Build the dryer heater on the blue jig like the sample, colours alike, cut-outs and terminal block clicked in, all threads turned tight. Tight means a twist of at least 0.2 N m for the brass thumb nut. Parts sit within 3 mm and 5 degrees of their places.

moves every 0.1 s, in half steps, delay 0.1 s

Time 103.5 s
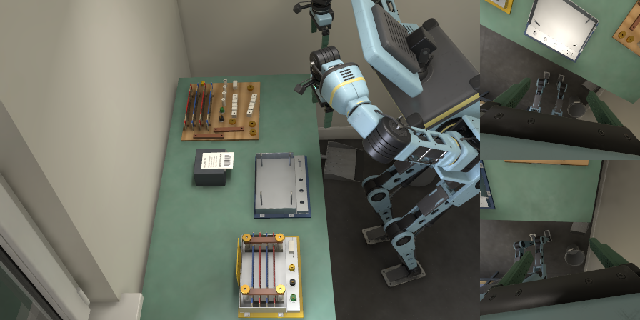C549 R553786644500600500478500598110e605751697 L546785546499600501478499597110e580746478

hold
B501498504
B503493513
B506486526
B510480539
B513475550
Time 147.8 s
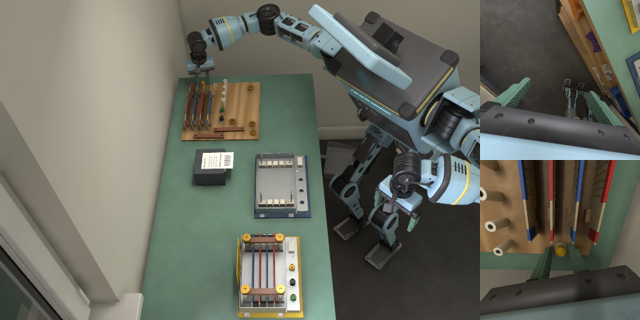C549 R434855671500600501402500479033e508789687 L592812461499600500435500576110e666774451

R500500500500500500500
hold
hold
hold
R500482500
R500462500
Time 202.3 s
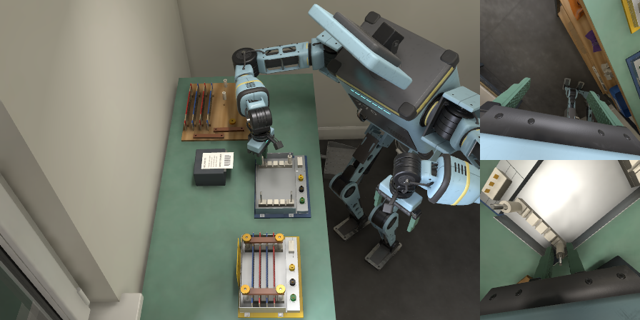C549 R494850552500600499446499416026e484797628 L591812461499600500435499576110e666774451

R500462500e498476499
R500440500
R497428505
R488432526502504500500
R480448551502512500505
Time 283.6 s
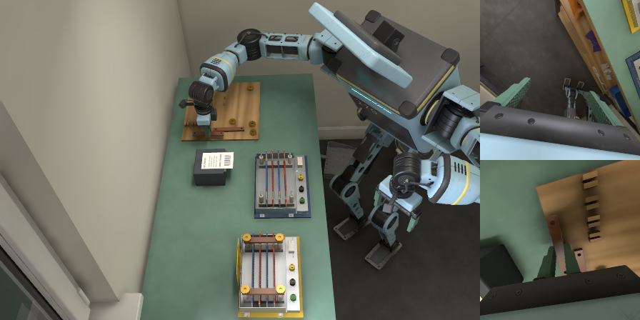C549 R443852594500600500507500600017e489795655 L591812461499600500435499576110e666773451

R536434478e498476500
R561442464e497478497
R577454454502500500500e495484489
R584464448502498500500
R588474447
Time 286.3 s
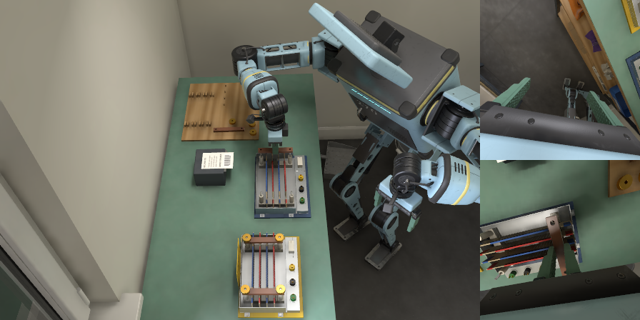C549 R507836552501600501504499600017e484791624 L591812461499600500435499576110e666774451

R500516502
R498518500
R498512500
hold
hold
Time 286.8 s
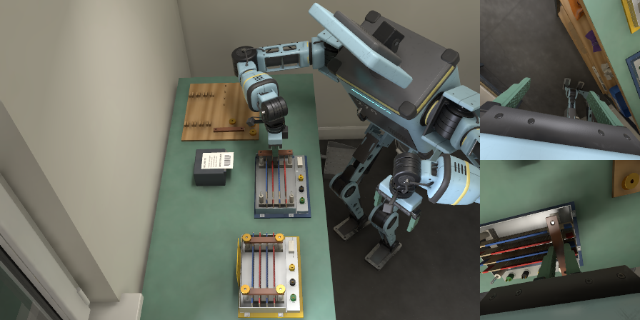C549 R507840552500600500504500600017e484792625 L591812461499600500435499576110e666774451

R500510500
R500518500
R500522500
R500516500
R500510500
hold
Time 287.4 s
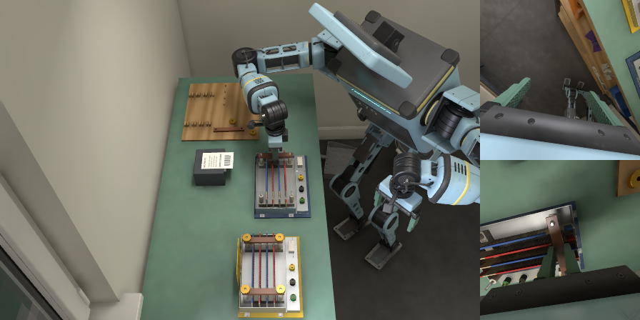C549 R507844552500600500504500600017e484794625 L591812461499600500435499576110e666774451

hold
R500502500500500500512
hold
hold
hold
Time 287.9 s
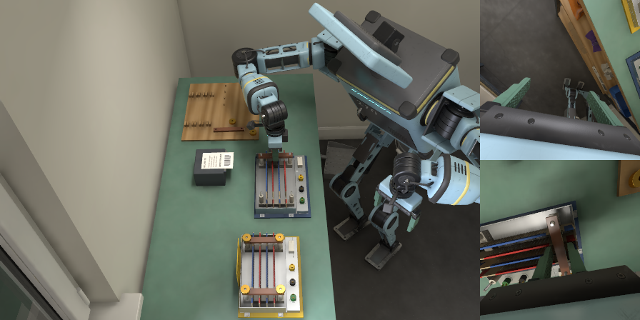C549 R507844552501600500504500600029e484795625 L591812461499600500435499576110e666774451

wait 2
R500482500
R497464503
R484454517
R466458536502500500504
R445472558e501480570
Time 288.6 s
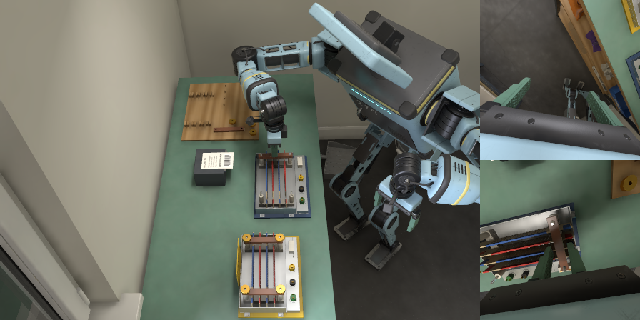C549 R506838553501600500504500600029e484792627 L592812461499600500435499576110e666774451

R428490572
R421502580
R421510580
R421512580
R423514579
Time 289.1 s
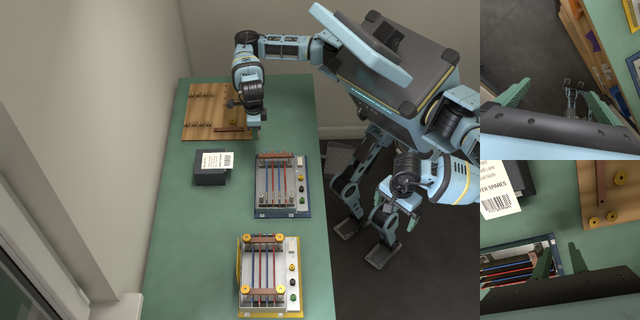C549 R488835573501600500504500600033e486790649 L591812461499600500435499576110e666773451

R423514578
R423518578
R426526575
R432536567
R450546548
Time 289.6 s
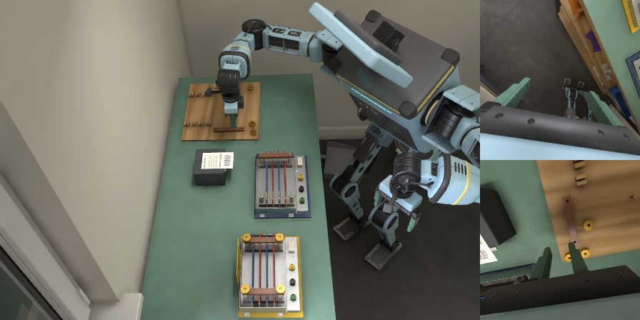C549 R467840594501600500504500600033e493791666 L591812461499600500435499576110e666773451

R472550528e508502515
R488538511
R497524503
R500516500
hold
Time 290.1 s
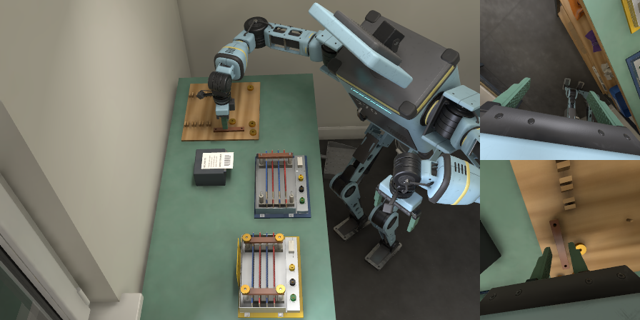C549 R460850602500600500503500600033e495792670 L591812461499600500435499576110e666774451

R502502500
hold
R500500500
hold
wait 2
R500514500
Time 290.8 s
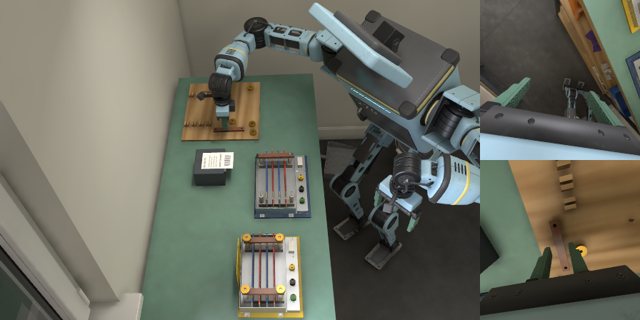C549 R460851602500600500504500600033e495792670 L591812461499600500435499576110e666774451

R500526500500498500500
R500528500
R498522499
R500514500
R500506500
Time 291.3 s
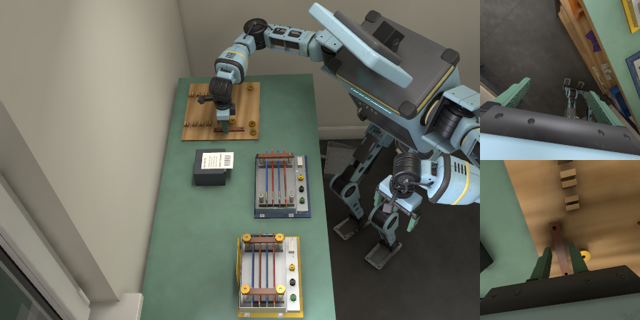C549 R460857602500600500503500600033e495794669 L591812461499600500435499576110e666774451

hold
hold
R500500500500500500467
hold
hold
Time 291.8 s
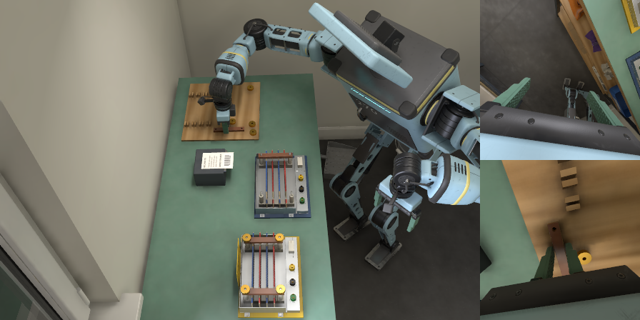C549 R460857602500600500503500600018e495794669 L591812461499600500435499576110e666774451

hold
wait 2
R500482500
R500462500
R501442496
R505434488
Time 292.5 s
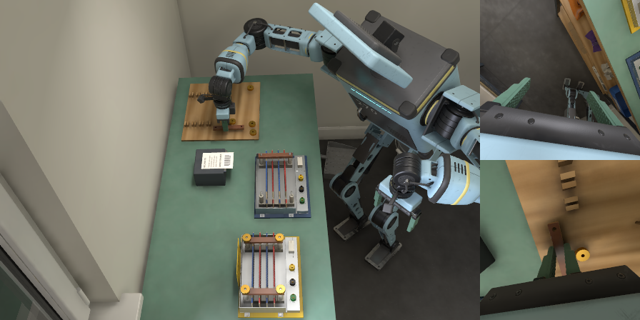C549 R460853602500600500503500600017e495793670 L591812461499600500435499576110e666774451

R519434462
R531444436e476486455
R539458418
R543470409
R546478406
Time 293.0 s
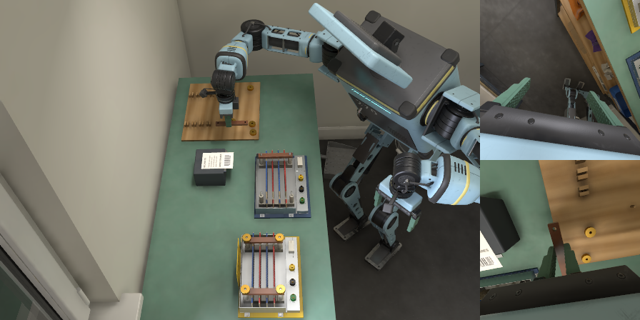C549 R465838589500600500503500600017e491790661 L592812461499600500435499576110e666774451

R548482405
R548484403
R546484404500502500500e485490409
R546484404e490486412
R546482404
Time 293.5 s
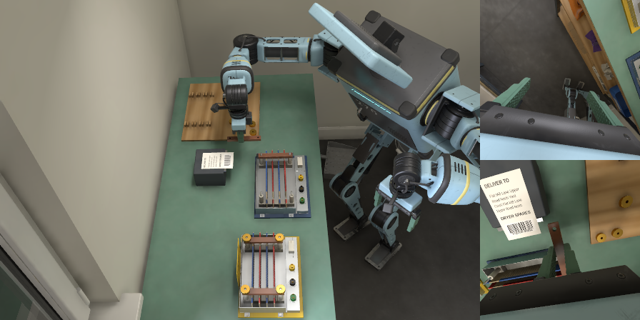C549 R478833563501600501503499600017e484789638 L591812461499600500435499576110e666773451

R546484406
R546482404
R546484404
R546484404498500500500e521484404
R548486403e528484406
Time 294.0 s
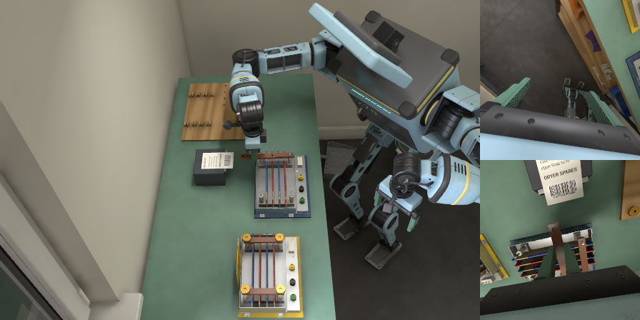C549 R490829537501600501504499600017e485787611 L591812461499600500435499576110e666774451

R546490406e534488407
R543500411e537494412
R539514420e537502427
R527530446e527512452
R513540472
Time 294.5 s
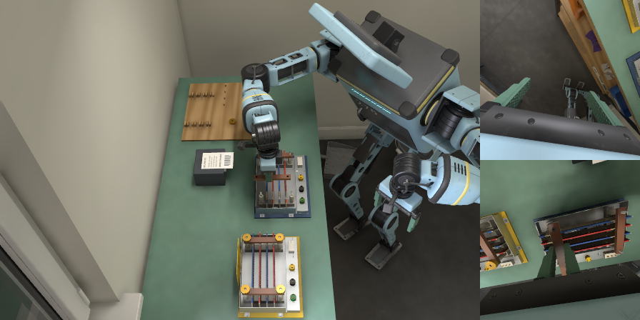C549 R501828512501600501504499600017e494785587 L592812461499600500435499576110e666774451

R503536489
R501526498500500498500
R500512500
R498506500
R500502500
